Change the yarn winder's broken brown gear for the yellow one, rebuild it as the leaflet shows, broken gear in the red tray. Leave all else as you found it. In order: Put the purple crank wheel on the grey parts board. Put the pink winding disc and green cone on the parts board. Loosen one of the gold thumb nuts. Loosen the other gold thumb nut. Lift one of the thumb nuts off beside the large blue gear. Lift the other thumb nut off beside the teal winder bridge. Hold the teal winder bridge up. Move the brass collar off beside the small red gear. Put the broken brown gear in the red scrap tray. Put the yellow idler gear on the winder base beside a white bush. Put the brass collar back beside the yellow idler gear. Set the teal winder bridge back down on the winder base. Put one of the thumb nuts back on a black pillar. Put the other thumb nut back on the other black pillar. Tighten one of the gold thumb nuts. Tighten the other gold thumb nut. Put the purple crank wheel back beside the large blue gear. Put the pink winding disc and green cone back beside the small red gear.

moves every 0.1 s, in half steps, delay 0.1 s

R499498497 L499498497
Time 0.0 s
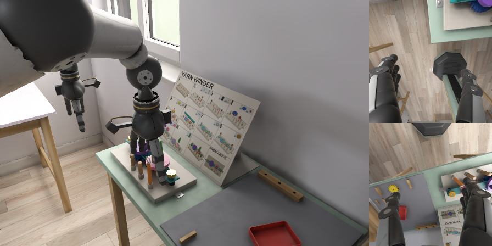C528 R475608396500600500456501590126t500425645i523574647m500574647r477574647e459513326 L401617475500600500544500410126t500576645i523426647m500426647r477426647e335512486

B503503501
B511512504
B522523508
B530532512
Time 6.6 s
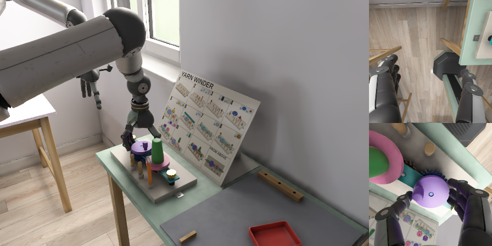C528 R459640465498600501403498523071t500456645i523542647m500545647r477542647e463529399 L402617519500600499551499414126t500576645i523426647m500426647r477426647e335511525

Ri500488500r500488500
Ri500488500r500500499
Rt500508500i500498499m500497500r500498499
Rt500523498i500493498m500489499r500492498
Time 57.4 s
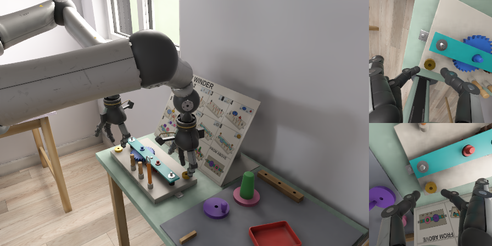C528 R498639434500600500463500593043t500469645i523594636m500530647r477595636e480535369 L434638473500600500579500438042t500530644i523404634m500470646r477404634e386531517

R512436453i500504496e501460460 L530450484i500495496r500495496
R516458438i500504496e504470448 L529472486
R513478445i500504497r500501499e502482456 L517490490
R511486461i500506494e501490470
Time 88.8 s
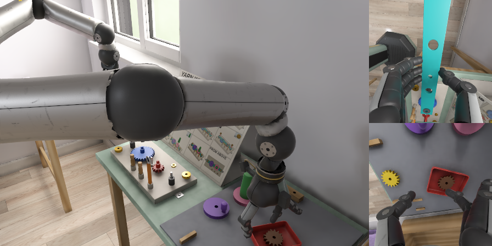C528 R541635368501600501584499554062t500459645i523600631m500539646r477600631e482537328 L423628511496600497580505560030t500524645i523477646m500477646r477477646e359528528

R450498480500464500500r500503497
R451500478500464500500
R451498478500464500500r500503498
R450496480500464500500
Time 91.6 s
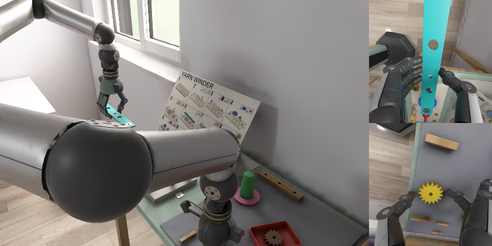C528 R513651358500600500557500582063t500459645i523600631m500540646r477600631e475545305 L423628511496600497580505560030t500524645i523477646m500477646r477477646e359527528

Rt500505500m500495500 Lt500477492i500514495
Rt500509500m500491500
Rt500511500m500488500r500503497
Rt500511500m500488500
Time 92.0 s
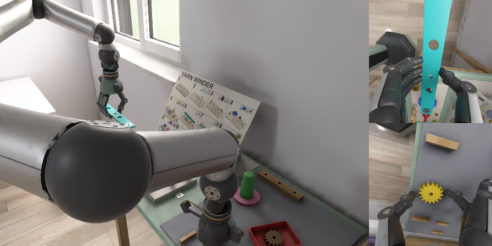C528 R513651358500600500557500582057t500461645i523600632m500536646r477599632e475545305 L423628511496600497580505560030t500525645i523477646m500477646r477477646e359527528

R499500502t500505499i500502498m500494499r500503498
Rt500509498i500499500m500490498r500499500
Rt500512497i500496503m500485496r500496503
Ri500495504r500494505
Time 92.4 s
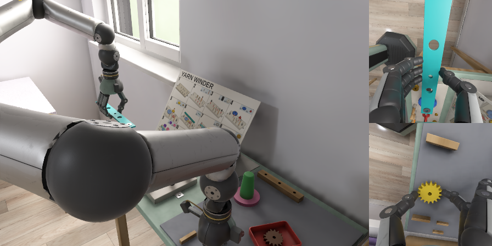C528 R513651358500600500557500582045t500466645i523597634m500529646r477599632e475544305 L423628511496600497580505560030t500525645i523478646m500477646r477477646e360527528

Rt500513497i500496503m500485496r500494505
Ri500497502r500493505
Rr500494504
Rt500512498i500499500m500485496r500494504 Lt500475490r500513496
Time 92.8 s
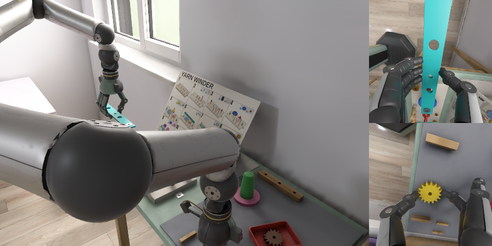C528 R513652358500600500557500582044t500467644i523589640m500529646r477591638e475545305 L423628511496600497580505560030t500525645i523478646m500477646r477477646e359527528

R498496499r500494504
R498484499
R498468499
R497448501
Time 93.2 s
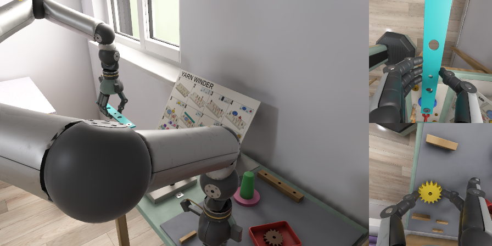C528 R513650358500600500557500582043t500468645i523585643m500529646r477586642e475544305 L423628511496600497580505560030t500525645i523478646m500477646r477477646e359527528

R497432501
R497416501
R496404509e494462500
R486424540
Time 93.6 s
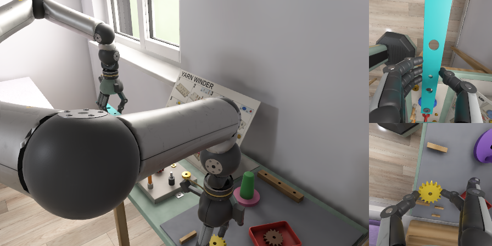C528 R513633358500600501558499582043t500468645i523584643m500529646r477585643e473540302 L423628511496600497580505560030t500525645i523478646m500477646r477477646e359527528

R478450573e521462551
R472476592e528466569
R470494598e529476578
R467500599e528486582
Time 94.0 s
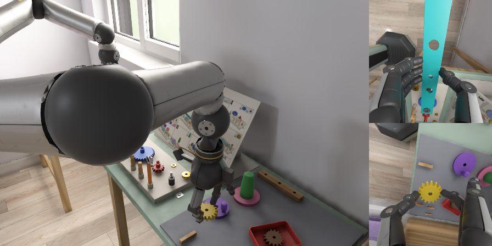C528 R508624375500600500557500582043t500468645i523584643m500529646r477585643e476532310 L423628511496600497580505560030t500525645i523478646m500477646r477477646e359527528

R466498601e524490585
R467498599e521494588
R468498601e517498586
R468500601502502501500e513502591
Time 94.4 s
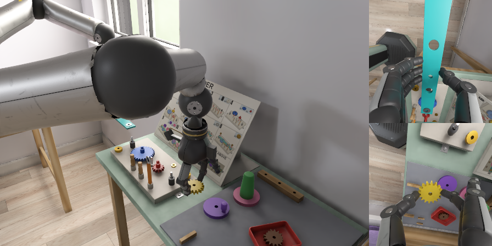C528 R502624397500600500558500582043t500468645i523584643m500529646r477585643e481529328 L423628511496600497580505560030t500525645i523478646m500477646r477477646e359528528

R469500600e507502595
R468498597e501500595
R466498601e496500597
R462500597e488496601
